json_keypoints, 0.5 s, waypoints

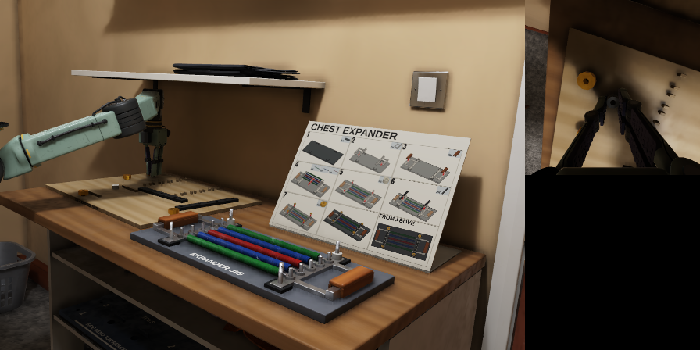R 817 127 42, 0 0 -100, 25 -97 0, 17. Base. Camera -180 -1231 354, 75 64 -19, 66 -75 5
{"arm": {"points": [816.1, 126.9, 161.8, 811.9, 144.8, 41.8, 821.2, 108.5, 41.9]}, "base": [0.0, 0.0, 0.000]}

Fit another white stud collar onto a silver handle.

{"arm": {"points": [705.1, -36.4, 177.4, 702.8, -22.6, 57.4, 707.9, -51.0, 57.5]}, "base": [-0.1, -0.1, 0.000]}
